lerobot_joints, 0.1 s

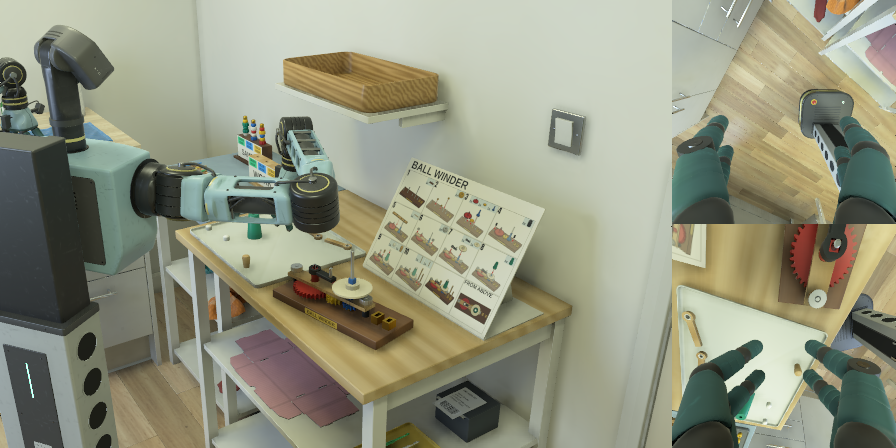R joints 78 89 -66 124 -80 96 52, 369 -343 955, 2 8 -100, -96 29 0, 43, tips 19 -29 131, 19 29 131, -19 29 131, -19 -30 131. L joints 79 96 -48 128 -68 114 -54, 302 370 1046, 0 0 -100, 0 -100 0, 112, tips 19 66 131, 19 -66 131, -19 -66 131, -19 66 131. Torso joints 626. Base. Camera -1065 -976 1620, 86 31 -40, 34 -94 0
{"right_j1.pos": 78.1, "right_j2.pos": 89.3, "right_j3.pos": -66.2, "right_j4.pos": 123.8, "right_j5.pos": -80.5, "right_j6.pos": 96.1, "right_j7.pos": 52.3, "right_grip.pos": 38, "right_thumb_x.pos": 18.9, "right_thumb_y.pos": -29.4, "right_thumb_z.pos": 131.0, "right_index_x.pos": 18.6, "right_index_y.pos": 29.4, "right_index_z.pos": 130.8, "right_middle_x.pos": -18.6, "right_middle_y.pos": 29.3, "right_middle_z.pos": 131.0, "right_ring_x.pos": -18.6, "right_ring_y.pos": -29.5, "right_ring_z.pos": 131.0, "left_j1.pos": 79.2, "left_j2.pos": 96.3, "left_j3.pos": -47.6, "left_j4.pos": 127.6, "left_j5.pos": -68.5, "left_j6.pos": 113.8, "left_j7.pos": -53.7, "left_grip.pos": 100, "left_thumb_x.pos": 18.6, "left_thumb_y.pos": 66.1, "left_thumb_z.pos": 131.0, "left_index_x.pos": 18.6, "left_index_y.pos": -66.1, "left_index_z.pos": 131.1, "left_middle_x.pos": -18.6, "left_middle_y.pos": -66.1, "left_middle_z.pos": 131.1, "left_ring_x.pos": -18.6, "left_ring_y.pos": 66.1, "left_ring_z.pos": 131.0, "t1.pos": 626.2, "forward.pos": 0.0, "left.pos": 0.0, "turn_left.pos": 0.0}

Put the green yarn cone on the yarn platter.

{"right_j1.pos": 79.4, "right_j2.pos": 68.1, "right_j3.pos": -69.4, "right_j4.pos": 115.2, "right_j5.pos": -86.8, "right_j6.pos": 98.6, "right_j7.pos": 49.6, "right_grip.pos": 38, "right_thumb_x.pos": 18.9, "right_thumb_y.pos": -29.5, "right_thumb_z.pos": 131.1, "right_index_x.pos": 18.6, "right_index_y.pos": 29.1, "right_index_z.pos": 130.9, "right_middle_x.pos": -18.6, "right_middle_y.pos": 29.8, "right_middle_z.pos": 130.7, "right_ring_x.pos": -18.6, "right_ring_y.pos": -30.0, "right_ring_z.pos": 130.8, "left_j1.pos": 79.2, "left_j2.pos": 96.5, "left_j3.pos": -47.7, "left_j4.pos": 127.7, "left_j5.pos": -68.4, "left_j6.pos": 113.7, "left_j7.pos": -53.8, "left_grip.pos": 100, "left_thumb_x.pos": 18.6, "left_thumb_y.pos": 66.1, "left_thumb_z.pos": 131.0, "left_index_x.pos": 18.6, "left_index_y.pos": -66.1, "left_index_z.pos": 131.1, "left_middle_x.pos": -18.6, "left_middle_y.pos": -66.1, "left_middle_z.pos": 131.1, "left_ring_x.pos": -18.6, "left_ring_y.pos": 66.1, "left_ring_z.pos": 131.0, "t1.pos": 626.6, "forward.pos": -0.1, "left.pos": -0.2, "turn_left.pos": 0.0}
